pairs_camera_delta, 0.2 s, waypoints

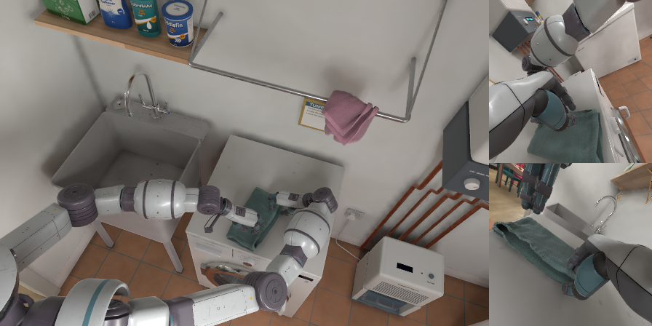R 147 205 1545, -26 45 85, -86 -50 0, 32, tips 21 31 153, 30 83 155, 6 84 154. L 19 266 1403, 15 54 83, -99 4 16, 10, tips 21 -43 154, 30 -73 155, 6 -74 154. Camera 2265, 4 -56 -83

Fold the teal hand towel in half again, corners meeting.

R: position x=-6 y=+2 z=+8 rotation rx=+1.0 ry=-1.9 rz=+1.3 grip=-8 thumb thumb_x=+0 thumb_y=+4 thumb_z=+0 index index_x=+0 index_y=-5 index_z=+0 middle middle_x=+0 middle_y=-4 middle_z=+0 | L: position x=+1 y=-1 z=+1 grip=+1 thumb thumb_x=-1 thumb_y=+0 thumb_z=-1 index index_x=+0 index_y=-1 index_z=+0 middle middle_x=+0 middle_y=+0 middle_z=+0
